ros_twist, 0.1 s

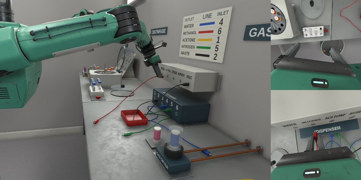R 751 68 201, 50 0 -87, 0 -100 0, 14. L 402 398 309, 10 -2 -99, -25 -97 0, 110. Base. Camera 316 -828 360, 31 92 -25, 95 -30 6

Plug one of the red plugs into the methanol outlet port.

right_twist: {linear: {x: 0.071, y: 0.006, z: 0.013}, angular: {x: 0.00, y: 0.00, z: 0.00}}
right_gripper: {position: 0.000}
left_twist: {linear: {x: 0.000, y: 0.000, z: 0.000}, angular: {x: 0.00, y: 0.00, z: 0.00}}
left_gripper: {position: 0.110}
cmd_vel: {linear: {x: 0.000, y: 0.000}, angular: {z: 0.00}}
